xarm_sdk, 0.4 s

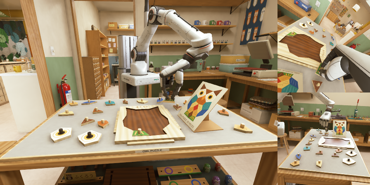R 615 -116 913, -1 0 -100, -61 -79 1, 0, tips 21 51 177, 23 80 178, 9 63 92, -14 59 82, -31 59 74. Base. Camera 1107 -564 1119, -85 45 -27, 48 88 -1
arm.set_servo_cartesian([615.1, -116.0, 913.0, 179.5, 0.7, -37.8])
arm.set_gripper_position(0)
arm.move_thumb(21.3, 50.6, 176.7)
arm.move_index(22.9, 80.3, 178.1)
arm.move_middle(9.5, 62.7, 92.2)
arm.move_ring(-14.4, 59.0, 82.1)
arm.move_little(-30.8, 58.6, 74.3)
base.move(0.0, 0.0, 0.0)

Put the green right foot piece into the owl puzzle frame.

arm.set_servo_cartesian([678.3, -196.0, 912.5, 179.6, -0.1, -28.1])
arm.move_thumb(21.4, 56.3, 174.8)
arm.move_index(23.6, 75.4, 176.9)
arm.move_middle(9.4, 62.2, 92.2)
arm.move_ring(-14.6, 58.6, 82.2)
arm.move_little(-30.2, 58.7, 74.4)
base.move(-0.1, 0.0, 0.0)
